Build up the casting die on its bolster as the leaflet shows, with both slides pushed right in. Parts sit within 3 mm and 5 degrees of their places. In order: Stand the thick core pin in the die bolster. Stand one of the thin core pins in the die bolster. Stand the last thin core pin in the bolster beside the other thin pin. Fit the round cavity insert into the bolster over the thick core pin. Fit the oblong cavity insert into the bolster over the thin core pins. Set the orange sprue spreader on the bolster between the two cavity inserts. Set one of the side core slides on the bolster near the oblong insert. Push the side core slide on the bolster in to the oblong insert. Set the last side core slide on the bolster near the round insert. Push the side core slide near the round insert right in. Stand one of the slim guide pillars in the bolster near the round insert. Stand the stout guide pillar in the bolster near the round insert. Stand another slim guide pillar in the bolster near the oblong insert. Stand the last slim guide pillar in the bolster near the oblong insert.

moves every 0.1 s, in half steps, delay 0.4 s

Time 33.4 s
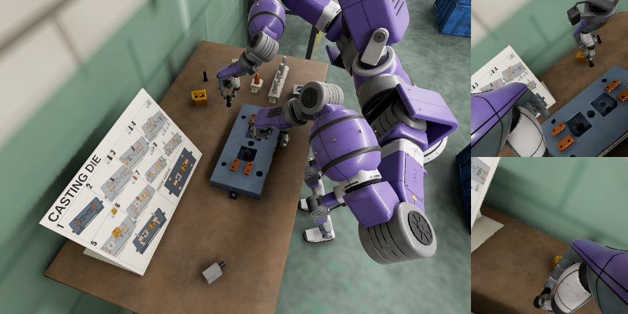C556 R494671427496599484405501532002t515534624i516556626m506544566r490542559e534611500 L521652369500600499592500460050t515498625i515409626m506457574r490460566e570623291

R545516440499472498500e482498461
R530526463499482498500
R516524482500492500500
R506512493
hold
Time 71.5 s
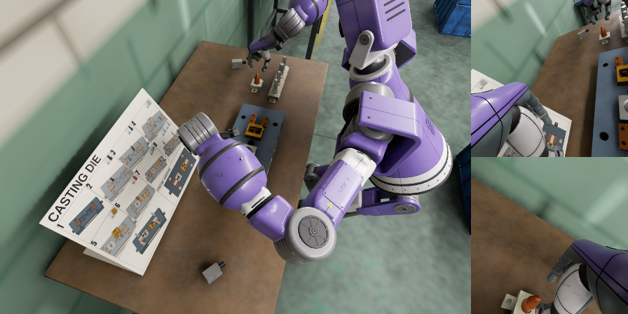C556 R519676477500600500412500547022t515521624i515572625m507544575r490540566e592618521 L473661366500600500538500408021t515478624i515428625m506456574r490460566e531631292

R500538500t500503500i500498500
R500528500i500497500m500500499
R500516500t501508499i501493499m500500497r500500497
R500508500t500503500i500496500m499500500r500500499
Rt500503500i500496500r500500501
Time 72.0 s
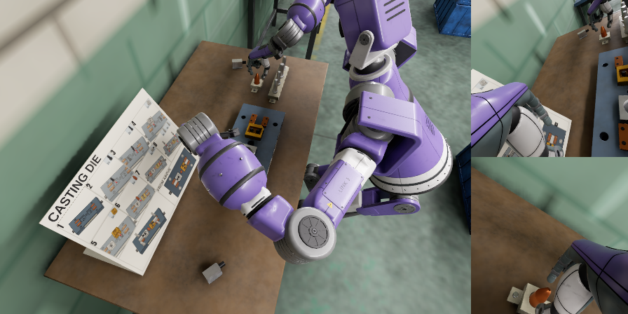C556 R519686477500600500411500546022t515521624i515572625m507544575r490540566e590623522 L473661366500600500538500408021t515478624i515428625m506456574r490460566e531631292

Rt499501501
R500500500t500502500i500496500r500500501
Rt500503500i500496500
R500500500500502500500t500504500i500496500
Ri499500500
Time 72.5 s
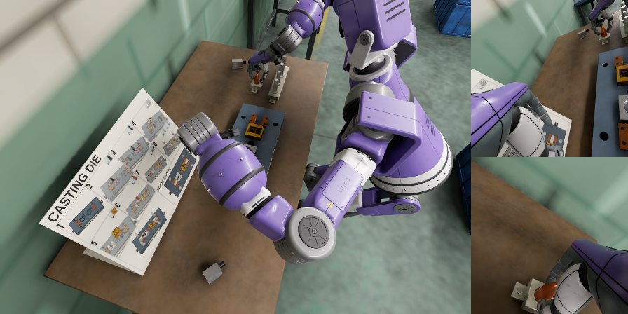C556 R519689477500600500411500546013t515527624i516566625m506544574r490540566e589624522 L473661366500600500538500408021t515478624i515428625m506456574r490460566e531631292

Rt500502499i500497499
Rt501506498i501493498m500500498r500500498
Rt501510497i502488497m500500497r500500497
R500496500r500500497
R499478496t501510497m500500497r500500497
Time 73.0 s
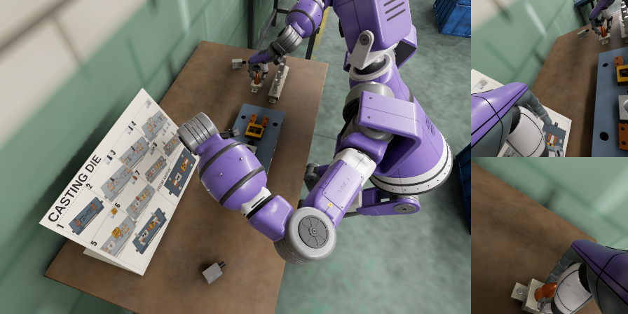C556 R519689477500600500412500547009t515530624i515563625m506544574r490540566e589624522 L473661366500600500538500408021t515478624i515428625m506456574r490460566e531631292

R498456485500498500500t501511497m500500497r500500497
R496452451500492500500m500500497r500500497e467464484
R492458416500488500500m500500497r500500497e434456470
R490464399500486500500e415460456
R490470395500486500500m500500497r500501497e412458447
R490474393500486500500
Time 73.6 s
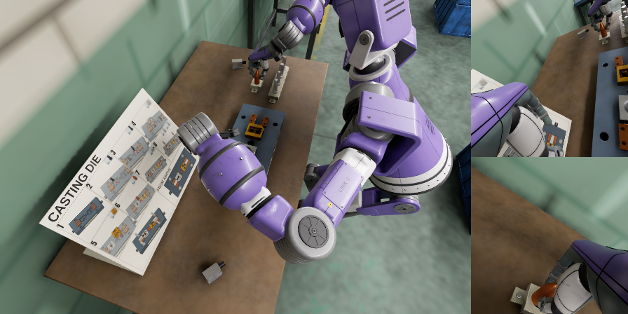C556 R519682472500600500411500545008t515530624i516562625m506544569r490540561e586620520 L473661366500600500538500408021t515478624i515428625m506456574r490460566e531631292

R490474395500486500500m500500497
R490476395500486500500m500500497r500501499
R490478393498486499500e430472421
R490482393498486499500e437474417
R490486393500484500500e442482414
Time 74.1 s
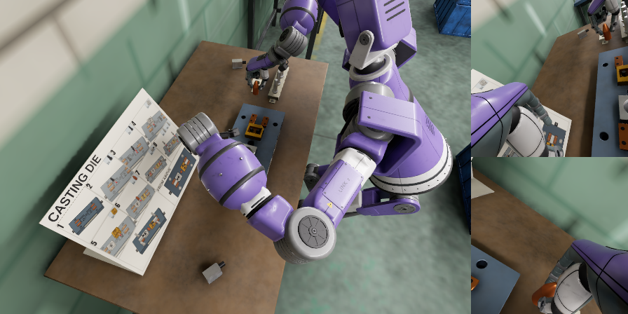C556 R516674444500600501406500533008t515530624i516562625m506544565r490541557e562609506 L473661366500600500538500408021t515478624i515428625m506456574r490460566e531630292

R490490393500484500500e449486412
R489494390498486501500
R490508395498486501500
R491522405500486500500
R494534438500490500500e475518443
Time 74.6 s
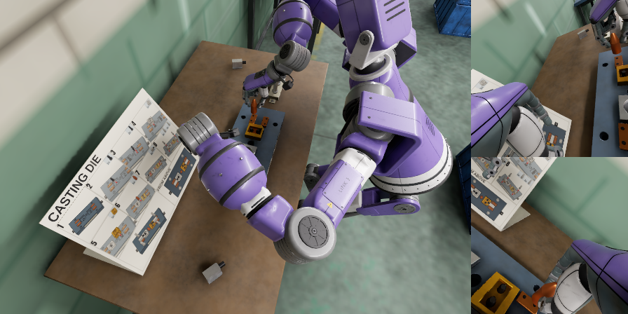C556 R513670414500600501402500519008t515530624i516562625m506544563r490542556e545603482 L473661366500600500538500408021t515478624i515428625m506456574r490460566e531631292

R498540470e486516471
R498524491
R500508500
hold
hold
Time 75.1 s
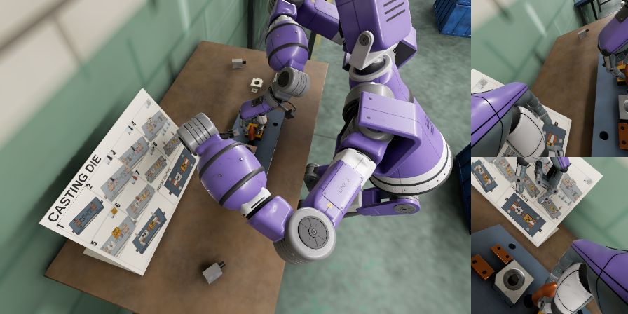C556 R511676393500600501400500510008t515530624i516562625m506544563r490542556e536607463 L473661365500600500538500408021t515478624i515428625m506456574r490460566e531631292

R498504501498500501500
R498508501
R498512501
R498512501
R499512502
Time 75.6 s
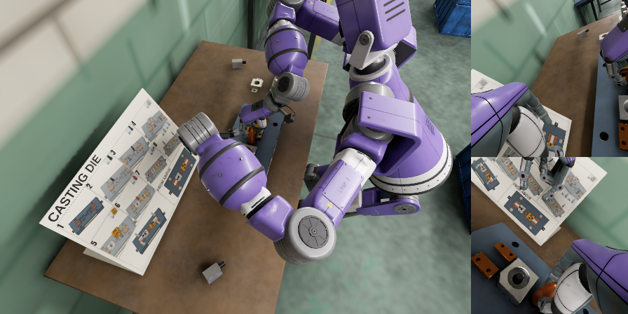C556 R511678393500600500400500510008t515530624i516562625m506544563r490542556e536608463 L473661366500600500538500408021t515478624i515428625m506456574r490460566e531631292

R500512500
R500516500
R500518500
R500518500
R500514500
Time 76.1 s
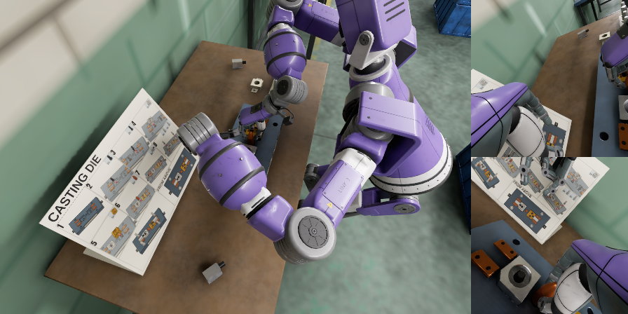C556 R510681393500600499400500510008t515530624i516562625m506544563r490542556e535610463 L473661366500600500538500408021t515478624i515428625m506456574r490460566e531631292

hold
hold
R500500500
hold
Rt501508498i501492497m500501500r500501499
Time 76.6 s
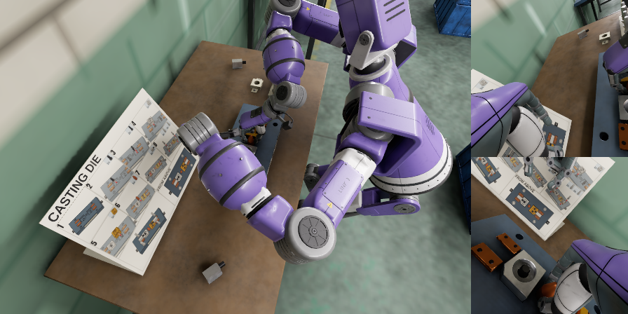C556 R510685393500600499401500510008t515530624i516562625m506544563r490542556e534613463 L473661366500600500538500408021t515478624i515428625m506456574r490460566e531631292

Rt500503499i500497499m500501500r500501500
Rt500499500i500501500m500499500r500499500
Rt500499500i500501500m500499500r500499501
Rt500498500i500502500
Rt500498500i500502500
Rt500494500i500507500m500500502r500500501
Rt500494500i500508500m500500506r500499505
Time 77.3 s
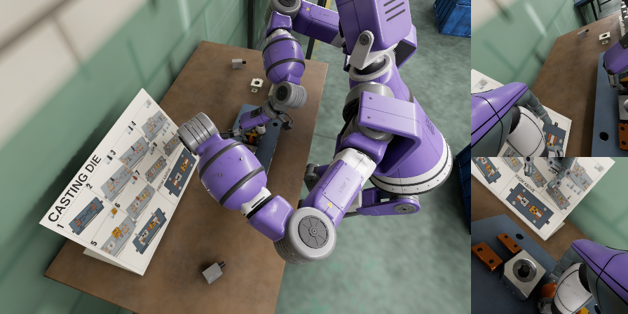C556 R510685393500600499400500510010t515529624i516563625m506544563r490542556e534613463 L473661366500600500538500408021t515478624i515428625m506456574r490460566e531631292

Rm500499508r500498506
Ri499503500m500499507r500499506
R500496500m500500505r500500504
R499478504500498500500m500501503r500500503
R498458514500494500500
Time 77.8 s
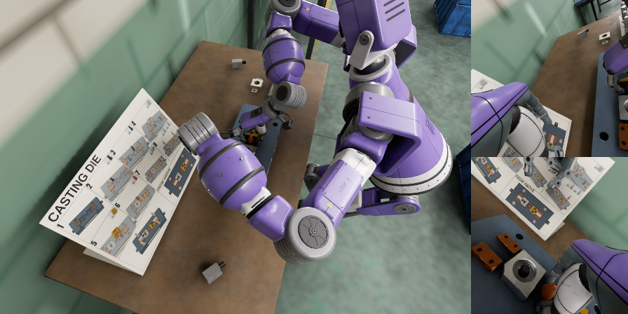C556 R510685393500600499400500510020t515522624i516571625m506544567r490541560e534613463 L473661366500600500538500408021t515478624i515428625m506456574r490460566e531631292

R496452541500482500500m500500501e528468560
R494460569500470500500m500500501e544474599
R491474585500464500500e554492612
R491484587500462500500
R491490585500464500500
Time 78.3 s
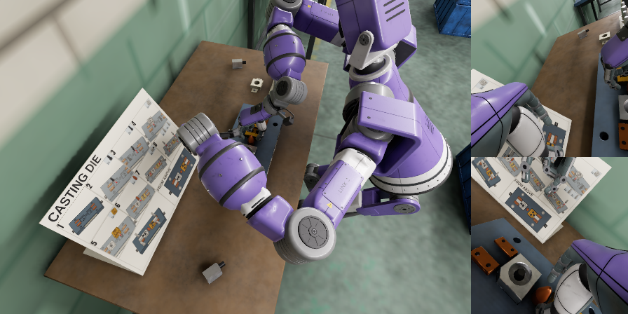C556 R510679395499600499400499506022t515521624i515573625m506544573r490540566e537608469 L473661365500600500538500408021t515478624i515428625m506456574r490460566e531630292

R491494585501464498500
R491498587501462498500
R490500589500462500500e578516573
R491502585500464500500
R489500585500464500500
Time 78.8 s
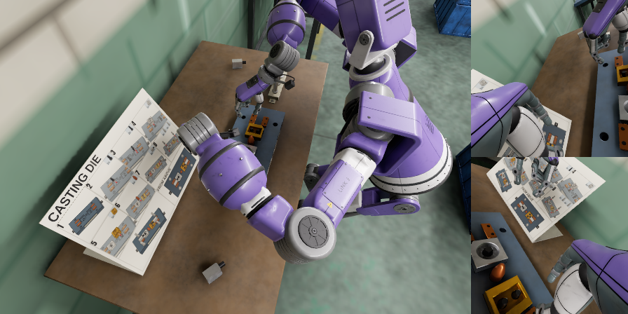C556 R508673418499600500404499473022t515521624i515573625m506543574r490540566e554610499 L473661366500600500538500408021t515478624i515428625m506456574r490460566e531631292

R489502585500462500500
R491504587502462501500
R491506587502462501500
R491508587502460501500
R491508587500460500500
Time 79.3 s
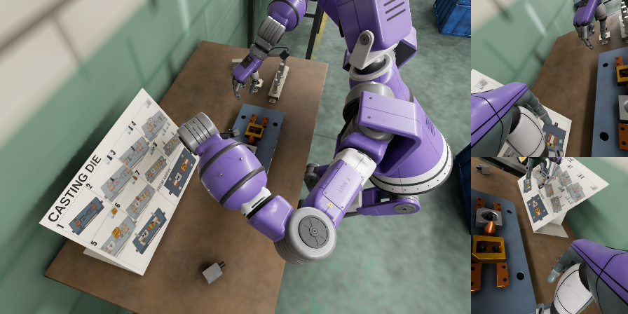C556 R506673441500600499419499442022t515521624i515573625m506543574r490540566e574616515 L473661366500600500538500408021t515478624i515428625m506456574r490460566e531631292

R492508583500462500500
R491508585502462501500e497514503
R491508585502462501500
R489508585502462501500
R489512585502462499500
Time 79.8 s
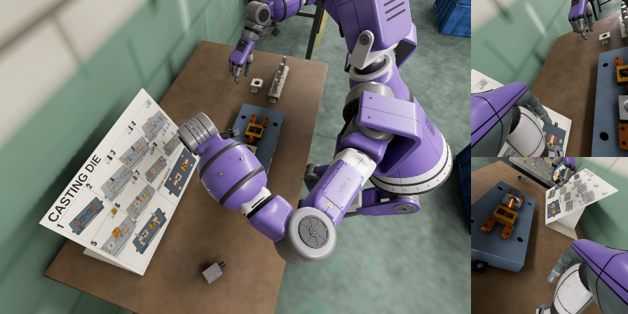C556 R503675465500600499445499417022t515521624i515573625m506543574r490540566e581626520 L473661366500600500538500408021t515478624i515428625m506456574r490460566e531631292

R489514585502464499500
R489514585502464501500e456506479
R491514587502462501500e444502471
R491516581504464499500
R493522558504472499500
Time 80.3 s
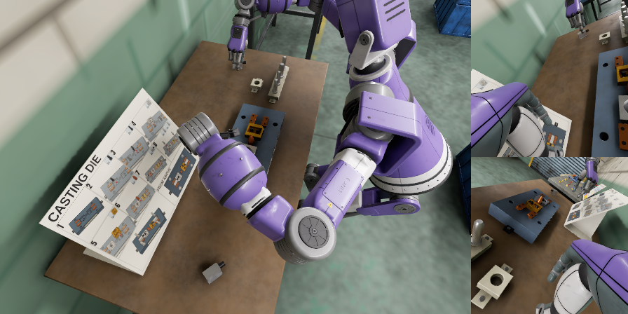C556 R501678489500600499477499403022t515521624i515573625m506543574r490540566e575630517 L473661366500600500538500408021t515478624i515428625m506456574r490460566e531631292

R495524536502482499500
R497516518
hold
hold
R500500500502500501500
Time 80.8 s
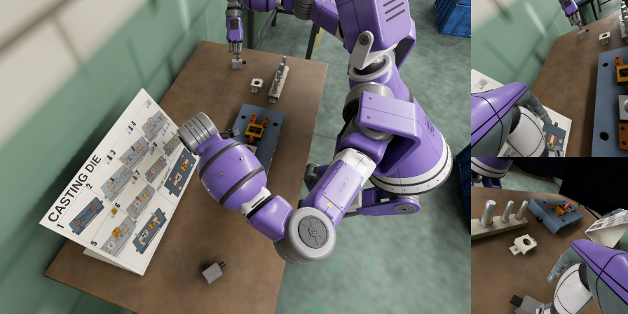C556 R499682508499600498507498400022t515521624i515573625m506543574r490540566e561632509 L473661366500600500538500408021t515478624i515428625m506456574r490460566e531631292

hold
hold
R501510498
R499522496502500501500
R499530496
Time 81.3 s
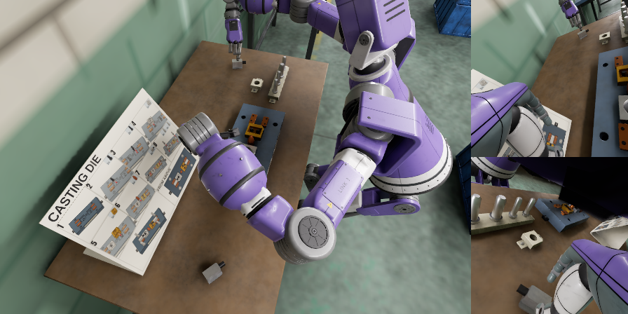C556 R499684510500600499508499400022t515521624i515573625m506543574r490540566e560633509 L473661366500600500538500408021t515478624i515428625m506456574r490460566e531631292

R501532498t500502500i500497500
R502526501
R499516502t501508499i501491499m500500498r500500498
R500508500t500503500i500496500m500500501r500500501
R500504500t500503500i500496500m500500501r500500501
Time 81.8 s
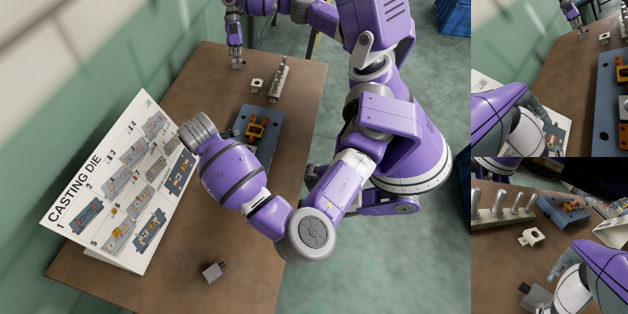C556 R499689509500600500509500400022t515521624i515573625m506543574r490540566e561635509 L473661366500600500538500408021t515478624i515428625m506456574r490460566e531631292

Rt500502501i500497501
Ri500496500
Rt499503500i500495500
Rt500505500i500498500
hold
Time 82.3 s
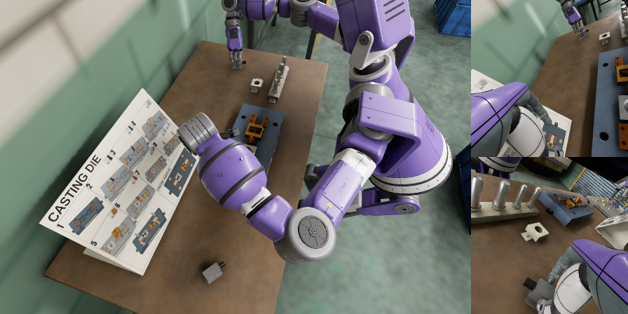C556 R499692509500600500508500400013t515527624i515566625m506543574r490540566e560636509 L473661366500600500538500408021t515478624i515428625m506456574r490460566e531631292

Rt500505499i501492498m500500499
Rt501513496i502484495m500500497r500500497
Rt502520493i504477491
Rm500500497r500500497
Rt502522492i504477491m500500497r500500497
R501496498500502500500m500500497r500500497
R499484496500510500500m500500497r500500497
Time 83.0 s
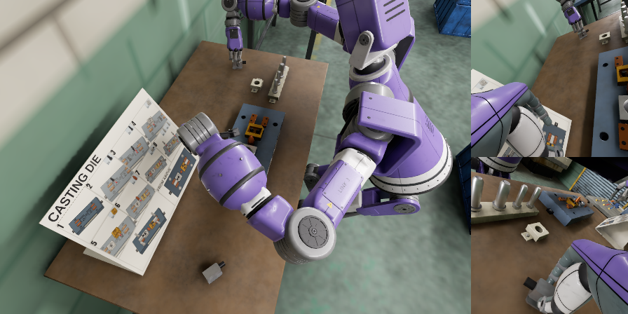C556 R499692509500600500508500400008t515530624i515562626m506543572r490540565e560636509 L473661366500600500538500408021t515478624i515428625m506456574r490460566e531631292

R498472491500520500500
R498466485500538500500m500500497r500501497e547480531
R499468481500556500500e563478540
R499468477498566499500t503521493m500500497r500501498e574480539
R500472473498568501500e573484534
